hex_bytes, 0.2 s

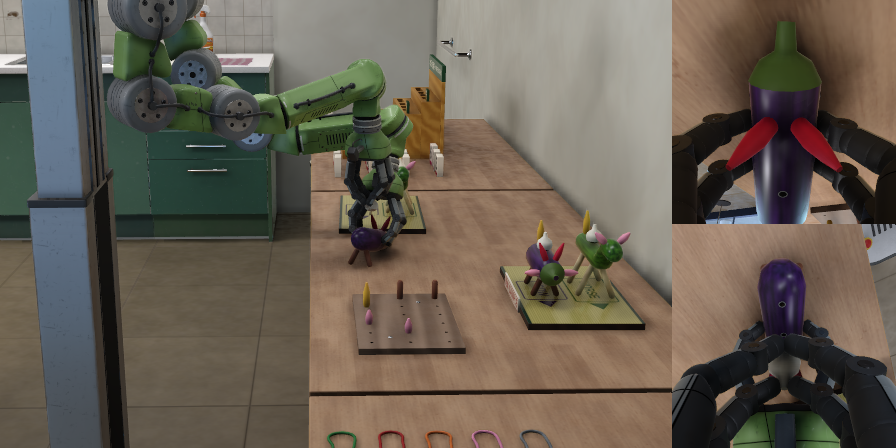R 72 509 1991, 5 99 12, -92 0 39, 0, tips 18 -6 146, 18 7 146, -18 10 146, -18 -10 146. L 83 607 2018, -16 91 -38, 92 0 -38, 39, tips 19 27 146, 18 -28 146, -18 -30 146, -18 29 146. Base. Camera 646, 0 27 96, 100 0 0

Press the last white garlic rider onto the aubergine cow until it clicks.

7AB81185A8017DE7F0FFF800800800800800800800800800800800800800800800800800800CF4800800800800800800800800800800800800800800800
